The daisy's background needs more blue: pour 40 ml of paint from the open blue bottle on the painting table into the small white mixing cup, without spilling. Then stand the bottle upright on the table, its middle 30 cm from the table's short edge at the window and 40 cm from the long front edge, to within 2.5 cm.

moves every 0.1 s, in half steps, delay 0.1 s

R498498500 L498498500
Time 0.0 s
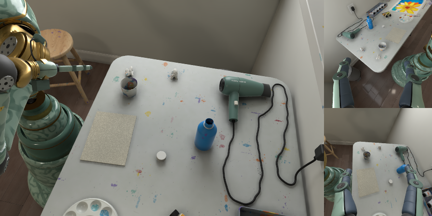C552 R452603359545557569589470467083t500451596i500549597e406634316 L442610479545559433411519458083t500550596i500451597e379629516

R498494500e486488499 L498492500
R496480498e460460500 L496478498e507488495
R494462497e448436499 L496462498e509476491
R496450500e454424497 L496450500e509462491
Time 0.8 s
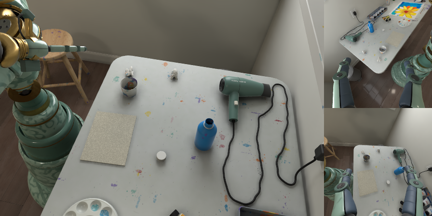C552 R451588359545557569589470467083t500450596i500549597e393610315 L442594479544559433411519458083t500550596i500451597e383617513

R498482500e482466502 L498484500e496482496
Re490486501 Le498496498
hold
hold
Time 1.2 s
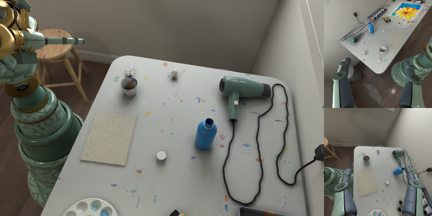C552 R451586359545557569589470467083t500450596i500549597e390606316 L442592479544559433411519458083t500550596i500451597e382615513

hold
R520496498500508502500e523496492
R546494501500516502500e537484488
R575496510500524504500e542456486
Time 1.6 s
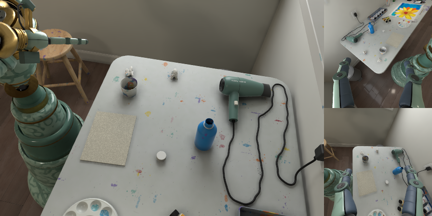C552 R456585359548558566588471462083t500450596i500549597e394605314 L442592479545559433411519458083t500550596i500451597e382615513

R594500520501530506500
R601508531501532506500
R601516537502532504500
R596524542502532502500 L498498500
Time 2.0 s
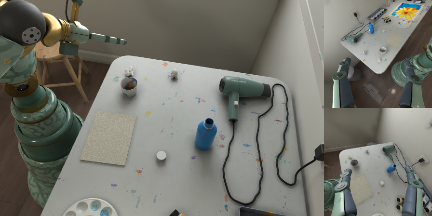C552 R478587365559560554578475443083t500450596i500549597e406591312 L442592479545559433411519458083t500550596i500451597e382614513

R590530545504530502500
R585538549504530502500
R581546553504530500500e595474516
R573556554504530500500e602498521
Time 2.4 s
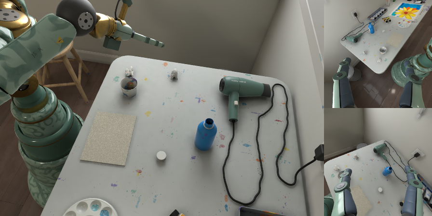C552 R497596375568560542564478427083t500450596i500549597e423582314 L442592479545559433411519458083t500550596i500451597e382614513

R565564553506532501500e606520525
R553574552506534499500
R543584549506536497500
R532594538507538495500
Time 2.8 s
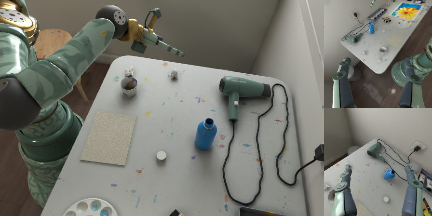C552 R510612386576559527545481413083t500450596i500549597e444588320 L442592479545559433411519458083t500550596i500451597e382614513

R523600527509540495500
R515602512511542493500
R512598499511540491500
R509576493507530493500e524550525
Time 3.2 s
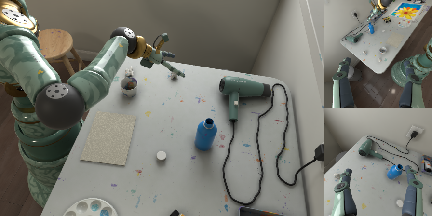C552 R514634389584554507517486403083t500450596i500549597e456600328 L442592479545559433411519458083t500550596i500451597e382614513

R507548493505518494500e509552513
R505536488504514496500e497556508
R506536484504514496500e491556505
R506536484502514496500e491554507
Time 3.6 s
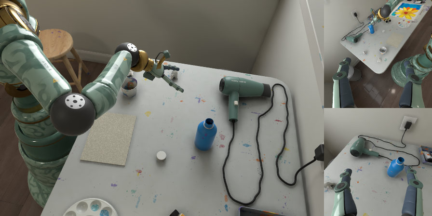C552 R516643387586551498505489401083t500450596i500549597e456610330 L442592479545559433411519458083t500550596i500451597e382614513

R504546484505516494500e485568511
R501568472507524491500e463600512
R496586457509530489500e440618518
R491582451509530489500e429610521
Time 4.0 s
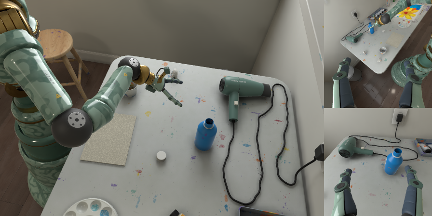C552 R517657381587547486488495401083t500450596i500549597e449629332 L442592479544559433411519458083t500550596i500451597e382614513

R489568455507526491500e433588525
R489548467505518492500e447564525
R494530477503512494500e466540519
R497514490e485520511
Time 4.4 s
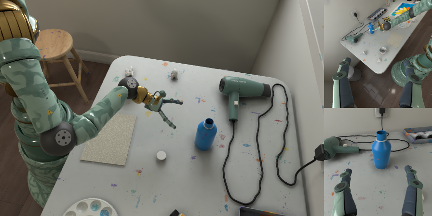C552 R516668373587543475473499404083t500450596i500549597e437643336 L442592479545559433411519458083t500550596i500451597e382615513

hold
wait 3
R498496500
R496494500
R496496500
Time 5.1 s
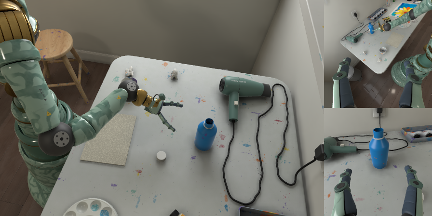C552 R516669373587542475472500404083t500450596i500549597e436644336 L442592479545559433411519458083t500550596i500451597e382615513

hold
hold
R511510495e499512514
R527524489e495524526
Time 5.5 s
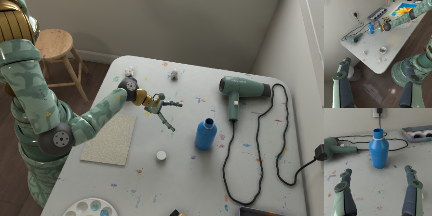C552 R516669373587542475473500404083t500450596i500549597e436644337 L442592479545559433411519458083t500550596i500451597e382614513

R548534481e498534542
R563538476t500502500i500498500e506538555
R567532477t500505502i500492503e516532560
R560522480t500503500i500496500e523522555
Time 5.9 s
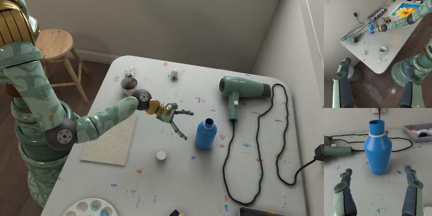C552 R529677368587542475472500404083t500453597i500547597e437651347 L442592479545559433411519458083t500550596i500451597e382615513

R548512485t500503501i500497501e521514546
R535508488t500507502i500489502e520508536
R523504492t500503499i500498499e515504528
R515500495i500500498e510504519
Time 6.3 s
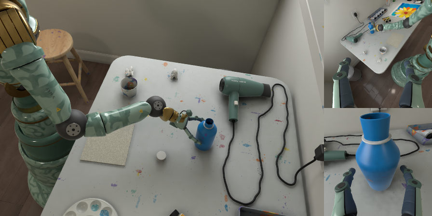C552 R537680366587542475473500404069t500459598i500538599e441654355 L442592479545559433411519458083t500550596i500451597e382614513

R506498497t500500498i500502498e505504515
R502498498t500502499i500499499e503504514
R500498498t500504500i500497500e501504514
R500498498t500505500i500496500e501504514
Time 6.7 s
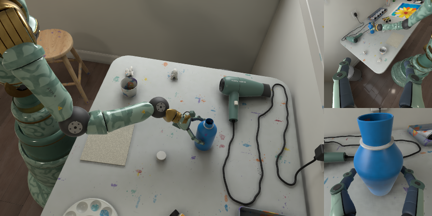C552 R539680365587542475473500404068t500460596i500539597e441654358 L442592479545559433411519458083t500550596i500451597e382614513

R500498498i500496500e501504514
Re501504512
R500498500t500502500i500496500
R502498498t500502500i500501500
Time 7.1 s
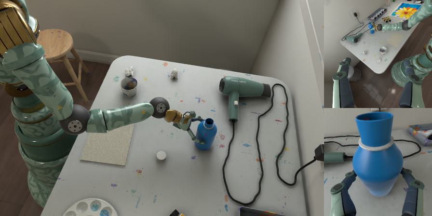C552 R539680365587542475472500404061t500464596i500536597e441655359 L442592479545559433411519458083t500550596i500451597e382614513

Rt500503500
Ri500494500
Rt500510500i500481499
Rt500517499i500471496
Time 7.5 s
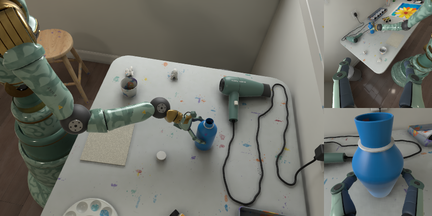C552 R539680365587542475473500404057t500466596i500534597e441655359 L442592479545559433411519458083t500550596i500451597e382614513

Rt500519498i500471495
Rt500521497i500471494
R496488502t500522497
R494474501t500521497
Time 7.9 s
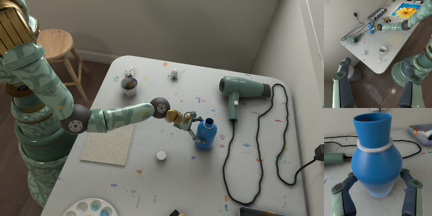C552 R539679365587543475472500404054t500467597i500532597e441655359 L442592479545559433411519458083t500550596i500451597e382614513

R485456507496498500500
R466442517490494499500
R443440528482490500500
R421450540476486502500e457504469
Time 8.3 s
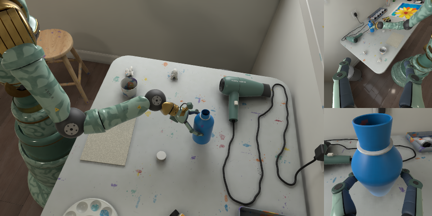C552 R533669369588541475476493403054t500467597i500532597e436656355 L442592479545559433411519458083t500550596i500451597e382614513

R409464549472482503500e451506471
R402478550470482503500e448506477
R400488552470482501500e447506485
R400494552470482501500e447506488
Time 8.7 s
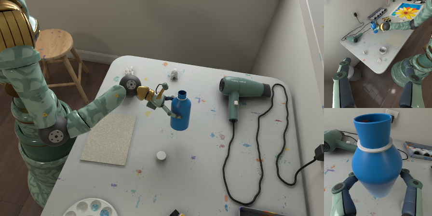C552 R513664379590537479489471405054t500467597i500532597e425657350 L442592479544559433411519458083t500550596i500451597e382614513

R400498552468482501500e450504493
R402500552468482501500t500522496i500469492e454504497
R406500551468482501500e458502500
R413502547466482500500e463504504
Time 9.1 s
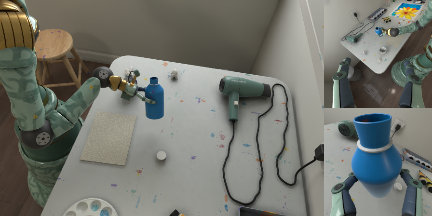C552 R492664391593534482502450414054t500467597i500532597e414657348 L442592479544559433411519458083t500550596i500451597e382614513

R425504545466482500500e471504505
R438506540466484500500e479504508
R453508531464486498500
R473512523462488494500
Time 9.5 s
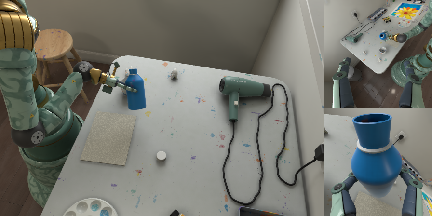C552 R478665399595529485511429431054t500467596i500531597e409658350 L442592479545559433411519458083t500550596i500451597e382614513

R488514517463490492500
R495514510463492492500
R498514504465494492500
R498512500468496495500
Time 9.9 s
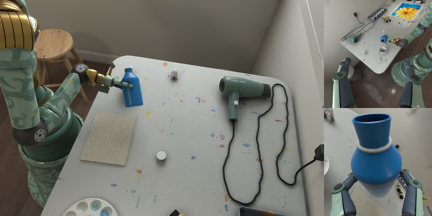C552 R477669402597520485510412453054t500466596i500531597e410659351 L442592479545559433411519458083t500550596i500451597e382614513

R498508498474498495500
R498506498482500496500
R500504498490500497500
hold
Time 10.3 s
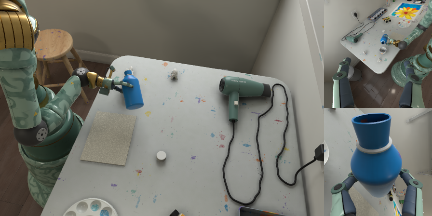C552 R477670402597515483508406466054t500466596i500531597e410659351 L442592479545559433411519458083t500550596i500451597e382614513

R498498498498500500500
R498498498
hold
hold
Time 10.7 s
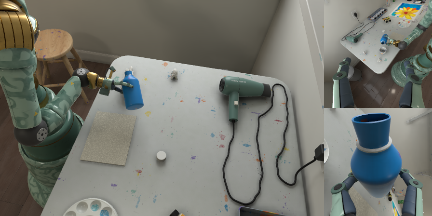C552 R477670402597515483508406467054t500466596i500531597e410659351 L442592479545559433411519458083t500550596i500451597e382614513

hold
R500498496
hold
hold
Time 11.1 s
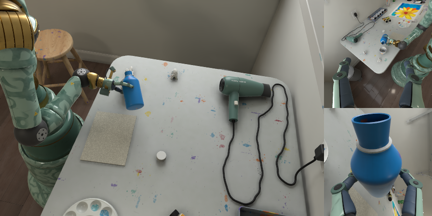C552 R477670402597515483508406467054t500466596i500531597e411659351 L442592479545559433411519458083t500550596i500451597e382614513

hold
hold
hold
hold
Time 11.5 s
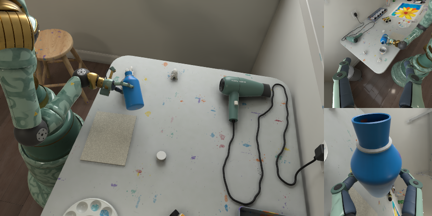C552 R477670402597515483508406467054t500466596i500531597e411659351 L442592479545559433411519458083t500550596i500451597e382614513

hold
hold
R498504498490500497500e510502501
R498510498481500494500
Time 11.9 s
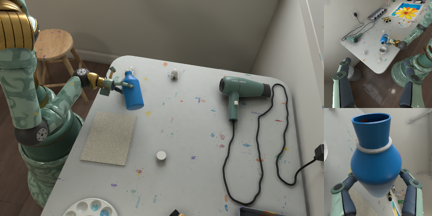C552 R477671402597514482508405469054t500466596i500531597e411659351 L442592479545559433411519458083t500550596i500451597e382615513

R498510498477500494500
R498508498479500494500
R498506498480500496500
R500504498484500496500
